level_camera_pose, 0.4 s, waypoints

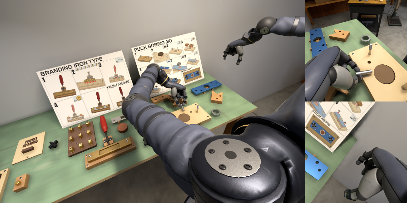R 416 422 785, 0 100 0, -52 0 86, 47, tips 15 5 124, 15 89 126, 6 44 74, -10 40 66, -22 39 60. L 101 528 556, 14 84 -53, -97 -1 -26, 0, tips 15 -38 124, 16 -58 125, 7 -44 67, -10 -41 59, -21 -40 53. Base. Camera 1454, -6 67 74, 100 9 0
R604605446500600500448500586047t500500500i500500500m500500500r500500500l500500500 L525632389514584447403499474000t500500500i500500500m500500500r500500500l500500500 B500500500

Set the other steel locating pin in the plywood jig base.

R604605446500600500448500586046t499500500 L527628387499598480400501506000t500494498i501506498m500500497r500499498l500499499
